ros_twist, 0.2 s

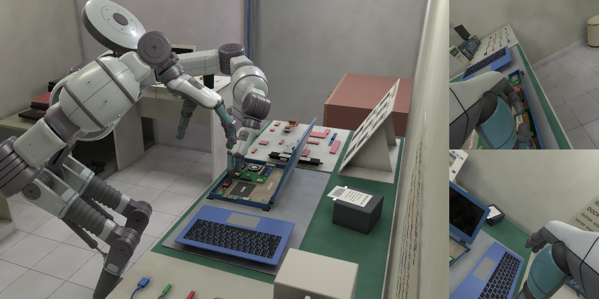R 560 -536 311, 1 0 -100, 97 -25 1, 119, tips 21 -14 152, 30 130 154, 6 130 155. L 610 -178 20, -8 1 -100, 24 97 -1, 11, tips 24 -36 133, 26 -78 135, 9 -55 79. Base. Camera 717 -1581 754, -9 91 -41, 100 10 -1

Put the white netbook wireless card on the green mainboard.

right_twist: {linear: {x: 0.000, y: 0.000, z: 0.000}, angular: {x: 0.00, y: 0.00, z: 0.00}}
right_gripper: {position: 0.119}
right_thumb: {thumb_x: 0.000, thumb_y: 0.000, thumb_z: 0.000}
right_index: {index_x: 0.000, index_y: 0.000, index_z: 0.000}
right_middle: {middle_x: 0.000, middle_y: 0.000, middle_z: 0.000}
left_twist: {linear: {x: 0.000, y: 0.000, z: -0.013}, angular: {x: 0.00, y: 0.00, z: 0.00}}
left_gripper: {position: 0.000}
left_thumb: {thumb_x: 0.000, thumb_y: 0.000, thumb_z: 0.000}
left_index: {index_x: 0.000, index_y: 0.000, index_z: 0.000}
left_middle: {middle_x: 0.000, middle_y: 0.000, middle_z: 0.000}
cmd_vel: {linear: {x: 0.000, y: 0.000}, angular: {z: 0.00}}
